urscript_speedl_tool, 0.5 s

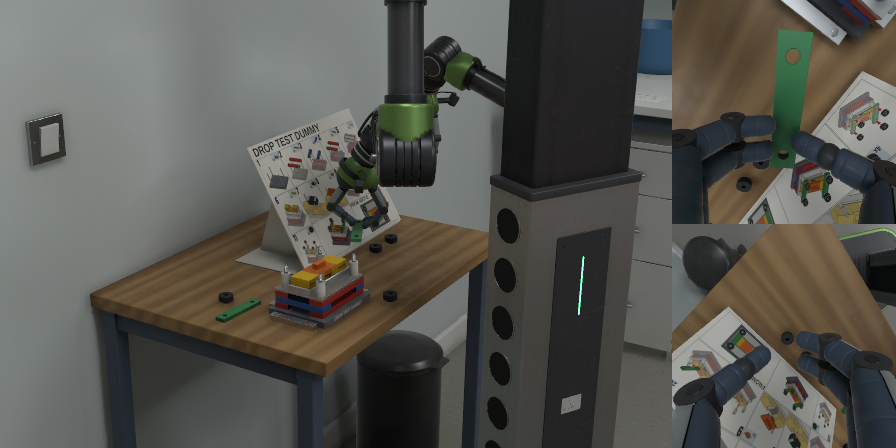R 193 637 2275, -1 100 0, 38 0 -92, 22, tips 0 -20 146, 12 19 146, -12 19 147. L 46 743 2065, 1 100 2, -100 1 9, 12, tips 0 14 129, 12 -15 131, -12 -15 131. Base. Camera 848, 0 34 94, 100 0 0

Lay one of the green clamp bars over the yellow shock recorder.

speedl(in_tool([0.000, 0.001, 0.000, 0.00, 0.00, 0.00]), a=5) # right
rq_move(211) # right
set_thumb([0.000, 0.000, 0.000]) # right
set_index([0.000, 0.000, 0.000]) # right
set_middle([0.000, 0.000, 0.000]) # right
speedl(in_tool([0.103, 0.075, -0.043, -0.01, 0.00, -1.08]), a=5) # left
rq_move(255) # left
set_thumb([0.000, 0.000, 0.000]) # left
set_index([0.000, 0.000, 0.000]) # left
set_middle([0.000, 0.000, 0.000]) # left
set_base([0.000, 0.000, 0.000])
